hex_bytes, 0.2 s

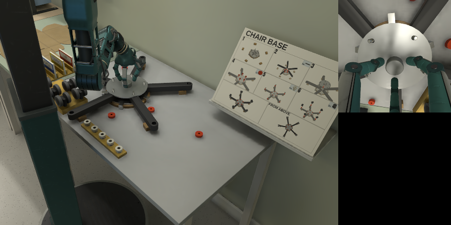R -163 778 1228, 1 100 0, -88 1 -48, 56, tips 0 -34 152, 32 19 153, -32 18 153. Base. Camera 1640, 2 61 79, 100 -4 0

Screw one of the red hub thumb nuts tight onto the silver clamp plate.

8058047B1800800800A538008008007E9802801800800800800800800
